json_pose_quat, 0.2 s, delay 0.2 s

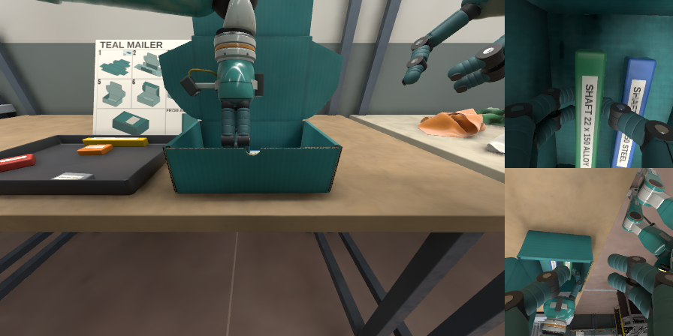R 443 -243 971, -13 56 -82, -98 -22 0, 40, tips 0 -29 146, 12 28 146, -12 28 147. L 468 24 839, -13 -1 -99, 99 0 -13, 20, tips 0 18 145, 12 -19 146, -12 -18 146. Base. Head 0 28. Camera 190 0 964, 88 0 -47, 0 -100 0
{"right": {"position": [0.443, -0.243, 0.971], "rotation": [0.189, -0.743, 0.597, 0.236], "gripper": 0.040, "thumb": [0.000, -0.029, 0.146], "index": [0.012, 0.028, 0.146], "middle": [-0.012, 0.028, 0.147]}, "left": {"position": [0.468, 0.024, 0.839], "rotation": [0.043, -0.706, -0.705, 0.048], "gripper": 0.020, "thumb": [0.000, 0.018, 0.145], "index": [0.012, -0.019, 0.146], "middle": [-0.012, -0.018, 0.146]}, "base": [0.000, 0.000, 0.000], "head": [0.000, 0.490]}

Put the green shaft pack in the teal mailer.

{"right": {"position": [0.443, -0.243, 0.970], "thumb": [0.000, -0.030, 0.145], "middle": [-0.012, 0.029, 0.146]}, "left": {"position": [0.467, 0.024, 0.824], "rotation": [0.042, -0.706, -0.705, 0.048], "gripper": 0.005, "thumb": [0.000, 0.005, 0.140], "index": [0.012, -0.007, 0.142], "middle": [-0.012, -0.007, 0.142]}}
